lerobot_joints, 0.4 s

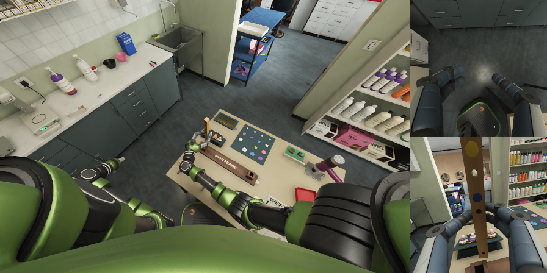R joints -52 7 70 78 54 19, 549 14 231, 76 -65 1, -65 -76 -4, 15, tips 0 -16 143, 12 16 146, -12 16 146. L joints 63 -13 119 46 -89 72, 340 521 201, 33 38 -87, 76 -65 0, 48, tips 0 33 145, 12 -32 147, -12 -32 147. Torso joints 825. Base. Camera 100 4 955, 51 2 -86, 4 -100 0
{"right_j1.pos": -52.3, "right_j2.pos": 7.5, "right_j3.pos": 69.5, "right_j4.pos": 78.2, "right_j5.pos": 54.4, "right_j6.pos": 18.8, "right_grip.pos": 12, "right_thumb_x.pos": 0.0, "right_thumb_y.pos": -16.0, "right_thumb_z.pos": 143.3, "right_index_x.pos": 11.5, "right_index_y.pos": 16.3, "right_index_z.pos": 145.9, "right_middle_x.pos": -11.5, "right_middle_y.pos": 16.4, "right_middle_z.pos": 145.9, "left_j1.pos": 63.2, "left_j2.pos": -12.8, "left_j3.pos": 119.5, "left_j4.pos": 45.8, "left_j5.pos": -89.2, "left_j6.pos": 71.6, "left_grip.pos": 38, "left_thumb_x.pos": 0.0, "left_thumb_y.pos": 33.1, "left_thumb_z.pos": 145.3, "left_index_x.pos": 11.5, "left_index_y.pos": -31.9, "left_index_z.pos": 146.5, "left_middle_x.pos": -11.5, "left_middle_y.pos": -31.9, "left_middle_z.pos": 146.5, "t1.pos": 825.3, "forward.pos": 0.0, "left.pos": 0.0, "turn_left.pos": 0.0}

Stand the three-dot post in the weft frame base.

{"right_j1.pos": -53.5, "right_j2.pos": 8.5, "right_j3.pos": 67.6, "right_j4.pos": 80.6, "right_j5.pos": 50.9, "right_j6.pos": 18.4, "right_grip.pos": 1, "right_thumb_x.pos": 0.0, "right_thumb_y.pos": 10.2, "right_thumb_z.pos": 130.2, "right_index_x.pos": 11.5, "right_index_y.pos": -9.4, "right_index_z.pos": 133.6, "right_middle_x.pos": -11.5, "right_middle_y.pos": -9.3, "right_middle_z.pos": 133.6, "left_j1.pos": 63.2, "left_j2.pos": -12.8, "left_j3.pos": 119.5, "left_j4.pos": 45.8, "left_j5.pos": -89.2, "left_j6.pos": 71.6, "left_grip.pos": 38, "left_thumb_x.pos": 0.0, "left_thumb_y.pos": 33.3, "left_thumb_z.pos": 145.3, "left_index_x.pos": 11.5, "left_index_y.pos": -32.2, "left_index_z.pos": 146.6, "left_middle_x.pos": -11.5, "left_middle_y.pos": -32.2, "left_middle_z.pos": 146.6, "t1.pos": 825.3, "forward.pos": 0.0, "left.pos": 0.0, "turn_left.pos": 0.0}
